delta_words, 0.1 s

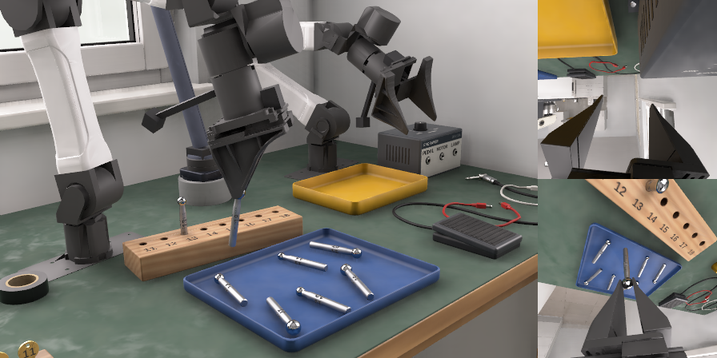R -50 230 765, 27 96 -5, 19 -1 98, 17. L 281 231 1170, 56 50 -65, 81 -21 54, 75. Camera 357, -1 28 96, 100 3 0

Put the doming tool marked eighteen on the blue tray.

R down 2 near 1 tipaway 0 close 1
